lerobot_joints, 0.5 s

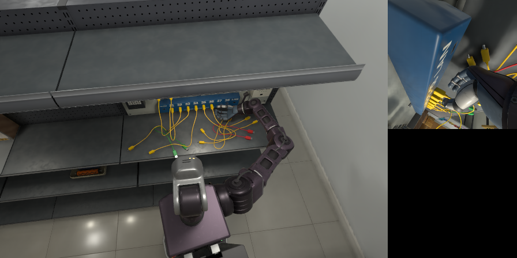R joints 56 63 -65 66 140 -64 94, 553 -291 1134, 42 90 12, 2 12 -99, 25, tips 13 20 104, 18 58 105, 3 58 105, -10 59 102, -23 60 92. Torso joints 838. Base. Camera -15 6 2001, 48 -13 -87, -28 -96 -1
{"j1.pos": 56.0, "j2.pos": 63.4, "j3.pos": -64.8, "j4.pos": 65.9, "j5.pos": 140.4, "j6.pos": -64.0, "j7.pos": 94.4, "grip.pos": 31, "thumb_x.pos": 12.7, "thumb_y.pos": 20.3, "thumb_z.pos": 104.3, "index_x.pos": 17.7, "index_y.pos": 58.1, "index_z.pos": 105.3, "middle_x.pos": 3.3, "middle_y.pos": 57.8, "middle_z.pos": 104.9, "ring_x.pos": -10.0, "ring_y.pos": 58.8, "ring_z.pos": 102.0, "little_x.pos": -23.2, "little_y.pos": 60.4, "little_z.pos": 91.5, "t1.pos": 837.8, "forward.pos": 0.0, "left.pos": 0.0, "turn_left.pos": 0.0}

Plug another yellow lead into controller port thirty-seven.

{"j1.pos": 53.6, "j2.pos": 70.7, "j3.pos": -63.8, "j4.pos": 72.5, "j5.pos": 140.5, "j6.pos": -62.0, "j7.pos": 92.9, "grip.pos": 42, "thumb_x.pos": 12.7, "thumb_y.pos": 16.3, "thumb_z.pos": 104.3, "index_x.pos": 17.7, "index_y.pos": 62.1, "index_z.pos": 105.3, "middle_x.pos": 3.3, "middle_y.pos": 62.8, "middle_z.pos": 104.9, "ring_x.pos": -10.0, "ring_y.pos": 62.8, "ring_z.pos": 102.0, "little_x.pos": -23.2, "little_y.pos": 64.4, "little_z.pos": 91.5, "t1.pos": 837.8, "forward.pos": 0.1, "left.pos": 0.0, "turn_left.pos": 0.0}
